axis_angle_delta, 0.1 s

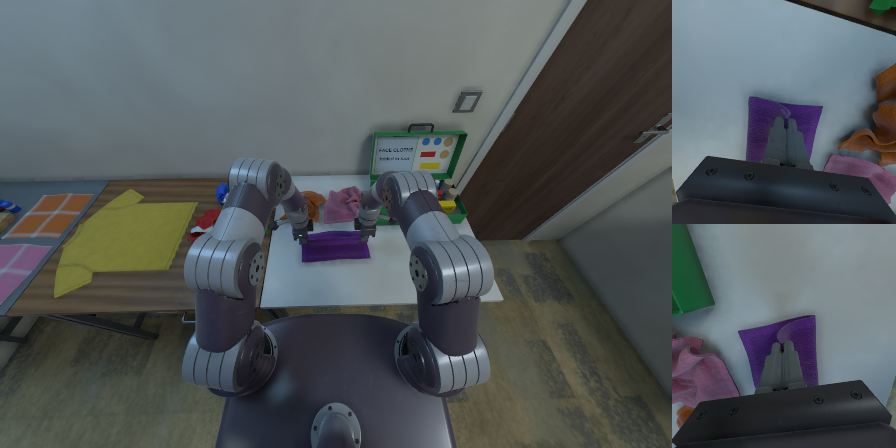R 492 -112 79, 0 0 -100, -100 -8 0, 4. L 480 129 81, 1 0 -100, 100 8 1, 4. Base. Head 0 54. Camera 16 0 839, 58 0 -81, 0 -100 0

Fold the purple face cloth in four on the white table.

right position: 1.3 0.1 -1.2; gripper: 0.4
left position: 1.2 0.1 -1.3; gripper: 0.4
base: 0.0 0.0 0.0
head: -0.1 0.0
